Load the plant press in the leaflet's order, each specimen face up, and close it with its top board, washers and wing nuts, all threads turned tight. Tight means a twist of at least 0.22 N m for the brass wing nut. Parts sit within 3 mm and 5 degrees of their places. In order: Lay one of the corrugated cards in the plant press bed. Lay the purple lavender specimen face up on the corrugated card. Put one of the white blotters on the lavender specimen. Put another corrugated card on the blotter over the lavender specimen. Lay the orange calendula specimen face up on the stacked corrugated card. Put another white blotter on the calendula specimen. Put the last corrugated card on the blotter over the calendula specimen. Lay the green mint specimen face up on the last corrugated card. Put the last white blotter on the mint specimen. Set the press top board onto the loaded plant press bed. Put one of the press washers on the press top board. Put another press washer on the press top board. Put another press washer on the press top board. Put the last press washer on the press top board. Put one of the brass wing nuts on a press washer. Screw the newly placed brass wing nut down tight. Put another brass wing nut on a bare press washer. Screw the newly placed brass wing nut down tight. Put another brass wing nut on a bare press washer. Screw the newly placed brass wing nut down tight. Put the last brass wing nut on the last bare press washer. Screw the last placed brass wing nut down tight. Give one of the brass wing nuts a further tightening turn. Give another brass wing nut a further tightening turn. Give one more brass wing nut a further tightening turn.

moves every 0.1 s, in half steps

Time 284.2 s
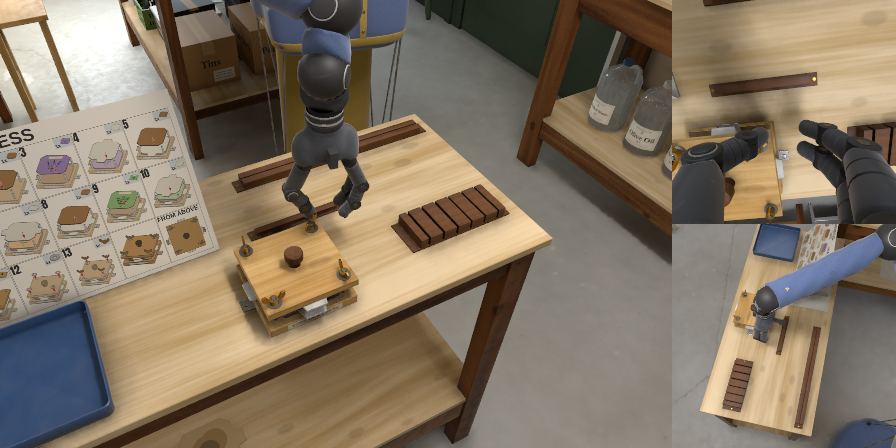C544 R496667433500600500595500530037t500469677i515528678m485529678e410549495

R498476500500492500500
R501466496500482498500
R507464481501464496500t500502500
R516466463505446493500t500499500
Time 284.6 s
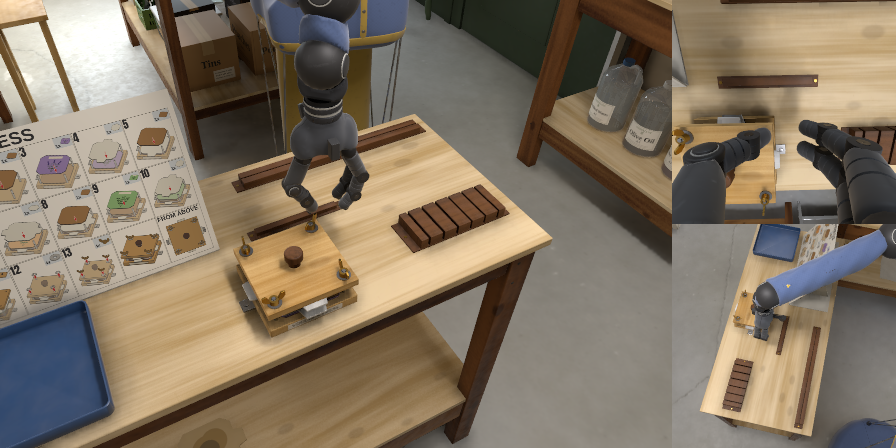C544 R496661431502600500590498543034t500472676i515528678m485529678e411545496

R527476443507432493500e567488491
R535484430507424493500
R540492423507420493500
R538500421507422495500
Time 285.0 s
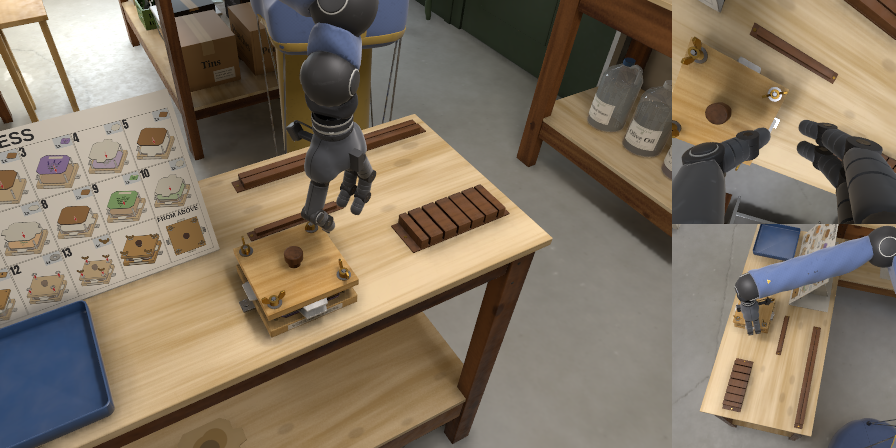C544 R503658417505600508556490582035t500471676i515528678m485529678e428543494

R535506428508424497500
R531510438508426497500e657526493
R524510458506438497500e629532498
R514506475502454500500e588536496
